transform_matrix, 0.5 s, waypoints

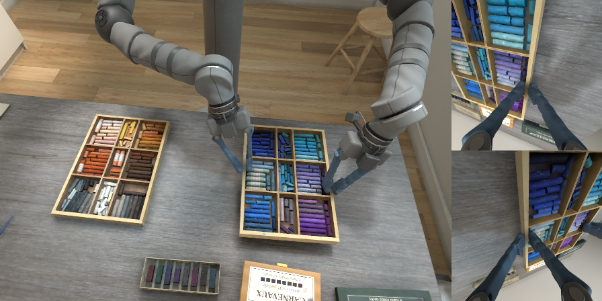R 620 106 61, 40 34 -85, -14 94 31, 8. L 661 335 59, 25 -25 -93, 6 97 -24, 8. Camera 999 75 720, -54 -3 -84, -8 100 2
right matrix: -0.906 -0.144 0.398 0.620 0.001 0.940 0.341 0.106 -0.423 0.310 -0.852 0.061; gripper: 0.008
left matrix: -0.966 0.059 0.252 0.661 -0.006 0.968 -0.251 0.335 -0.259 -0.244 -0.935 0.059; gripper: 0.008

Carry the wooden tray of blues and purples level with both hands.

right matrix: -0.906 -0.127 0.403 0.610 0.017 0.942 0.335 -0.005 -0.423 0.310 -0.852 0.063; gripper: 0.000
left matrix: -0.965 0.094 0.244 0.656 0.027 0.964 -0.265 0.223 -0.260 -0.249 -0.933 0.061; gripper: 0.000
